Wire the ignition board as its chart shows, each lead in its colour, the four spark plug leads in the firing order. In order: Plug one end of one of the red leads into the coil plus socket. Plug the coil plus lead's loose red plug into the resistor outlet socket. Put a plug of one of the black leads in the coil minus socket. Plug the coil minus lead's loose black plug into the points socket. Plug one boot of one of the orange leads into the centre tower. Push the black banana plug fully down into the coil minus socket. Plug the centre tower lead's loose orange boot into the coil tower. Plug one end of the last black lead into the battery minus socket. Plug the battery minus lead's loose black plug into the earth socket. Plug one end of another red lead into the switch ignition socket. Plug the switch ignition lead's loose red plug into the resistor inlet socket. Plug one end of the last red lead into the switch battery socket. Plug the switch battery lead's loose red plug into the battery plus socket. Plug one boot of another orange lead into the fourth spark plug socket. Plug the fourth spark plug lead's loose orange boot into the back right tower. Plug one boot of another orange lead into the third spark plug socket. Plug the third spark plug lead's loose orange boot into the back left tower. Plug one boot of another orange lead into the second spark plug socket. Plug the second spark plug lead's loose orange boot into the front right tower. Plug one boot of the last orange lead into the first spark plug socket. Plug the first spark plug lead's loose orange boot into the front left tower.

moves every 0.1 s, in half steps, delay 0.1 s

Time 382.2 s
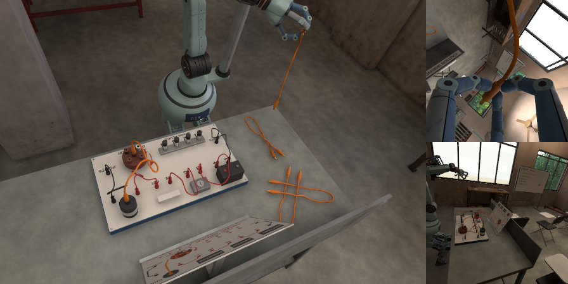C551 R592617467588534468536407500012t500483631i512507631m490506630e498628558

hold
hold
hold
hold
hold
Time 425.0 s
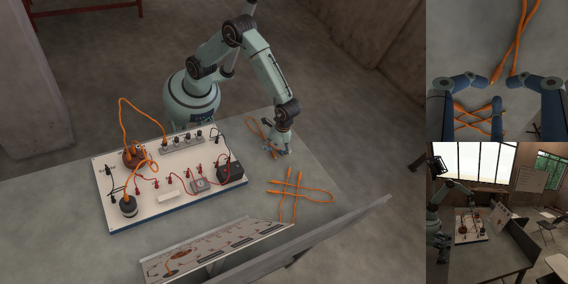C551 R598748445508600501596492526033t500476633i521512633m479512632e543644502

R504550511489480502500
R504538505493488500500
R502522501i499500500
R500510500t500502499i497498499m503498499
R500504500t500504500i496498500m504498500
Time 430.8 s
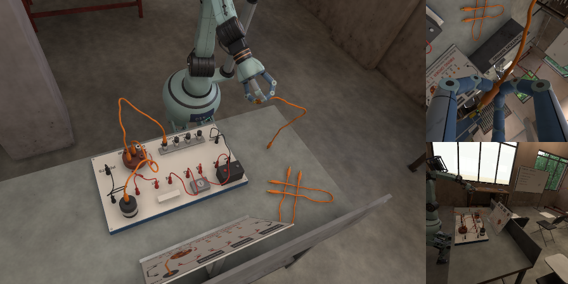C551 R562663427553560440550420465009t500484632i508507630m494508630e517627552

R406570475534528471500m502489495
R404568488532528467500t500512492i494491493m503489494
R404568501530530463500i495491494m502489495
R405570514528532459500
R407570520525534456500t500514491i493490492m503488494
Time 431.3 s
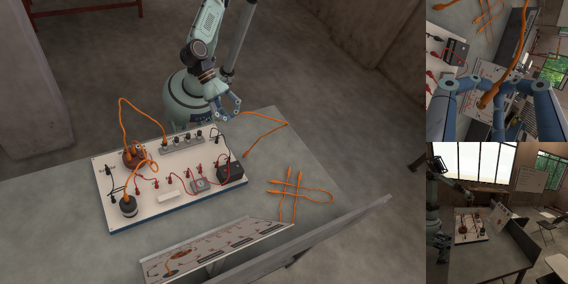C551 R536682424557560444510427433009t500483632i508507630m493507630e523628541

R406568525523536452500m504488493
R410568527520536450500t500515490i491489490m506487492
R414568528517536450500i490489489m506487491
R420568527516538449500
R424570525514538448500
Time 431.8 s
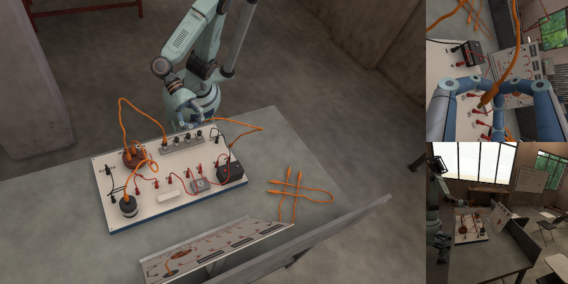C551 R511700430561543433454450426009t500483632i508507630m493507630e521629531

R429570524512536451500t500514491i493490491m504487493
R442568521510532457500t500511493i496491494m501489496
R457564518508526463500
R470556513505518474500t500512492m500489496
R481542508502512484500t500513491
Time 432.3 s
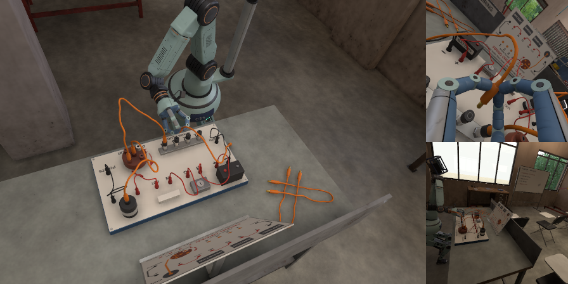C551 R494718436553526419420483442009t500483632i508507630m493507630e507632516

R491528506503508492500
R497516500501502498500
hold
hold
hold
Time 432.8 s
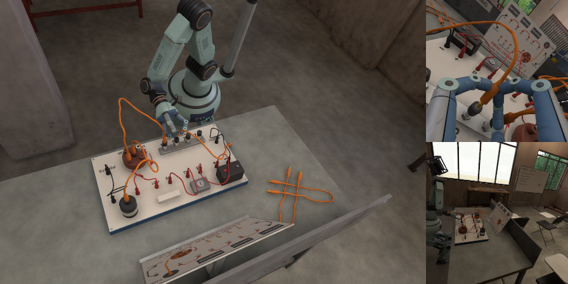C551 R492723436551524417417488446009t500483632i508507630m493507630e501635510

hold
R500500500
R500502500498500499500
R502502501494500501500
R502504501492500501500
R503506500492500501500t500512492i497490494
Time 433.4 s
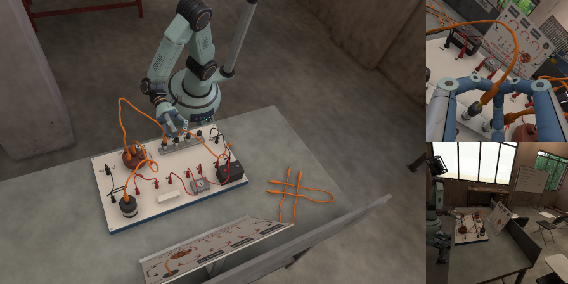C551 R493723436551522417417486446009t500483632i508507630m493507630e500635510

R501508498492500501500
R501508496
R501508496
R500508497
R498506499t500513492m500490497
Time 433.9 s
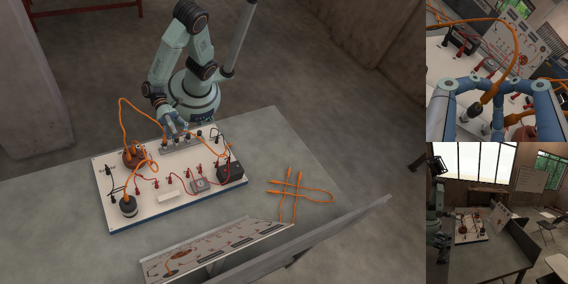C551 R493725436550518416417483447009t500483632i508507630m493507630e497637506

hold
hold
R499500504
R497498508t500511494i498492496m498492498
R496498509t500510495i499493497m498493499
